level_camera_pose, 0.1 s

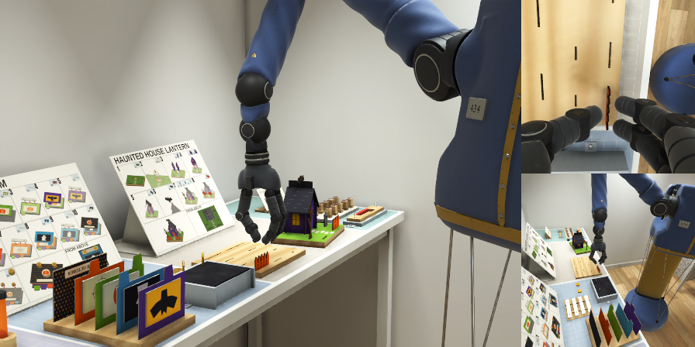R 2 468 1879, 6 100 -2, 87 -7 -49, 13, tips 0 -18 177, 15 17 179, -15 17 179. Base. Camera 551, 0 17 99, 100 0 0
R501617720506600498587493451013t500500500i500500500m500500500 B500500500

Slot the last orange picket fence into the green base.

R501621720506600497587494451013m500501500
